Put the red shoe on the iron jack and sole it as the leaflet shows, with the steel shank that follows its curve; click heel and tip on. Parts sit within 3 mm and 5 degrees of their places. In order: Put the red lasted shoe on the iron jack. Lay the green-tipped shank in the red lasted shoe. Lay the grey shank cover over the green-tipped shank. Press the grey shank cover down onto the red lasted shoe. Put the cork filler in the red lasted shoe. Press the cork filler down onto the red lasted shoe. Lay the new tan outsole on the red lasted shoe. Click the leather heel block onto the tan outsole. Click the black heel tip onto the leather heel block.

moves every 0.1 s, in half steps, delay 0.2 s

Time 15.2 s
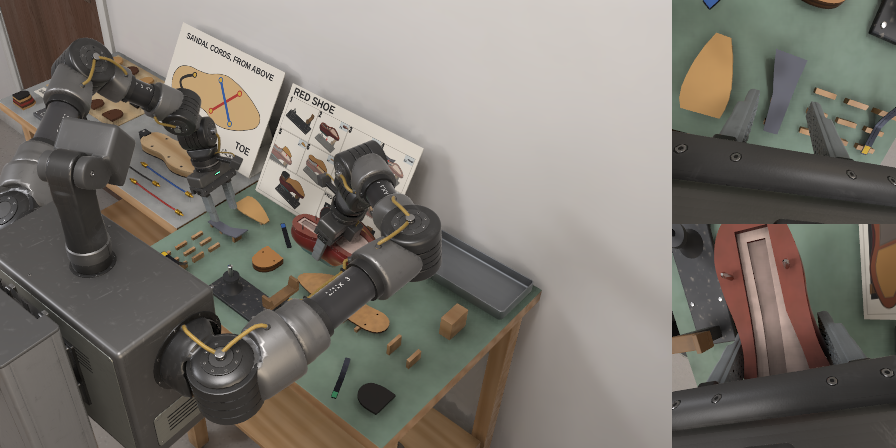C541 R495787558474594523565499576070e532717484 L437806608523596482439500421053e375700595

R454482505
R470486502
R484490501
R494492500
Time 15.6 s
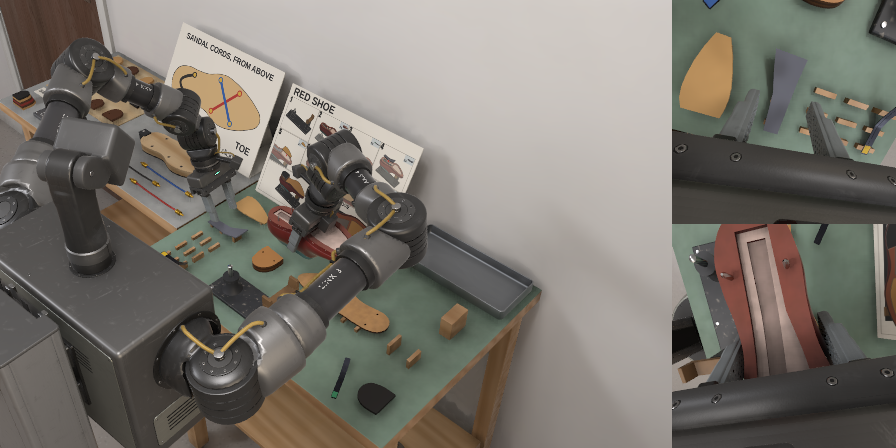C541 R485784560474594522565500576070e527715489 L437806608523596482439500421053e375700595

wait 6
R499494496
hold
hold
hold
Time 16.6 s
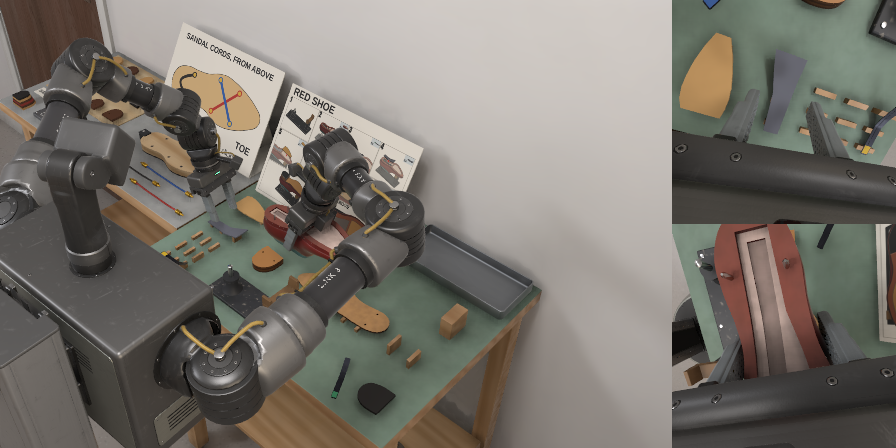C541 R484784560474594522565500576070e527715489 L437806608523596482439500421053e375700595

R490494494
R476496490
R458498485
R447500482
R440500480
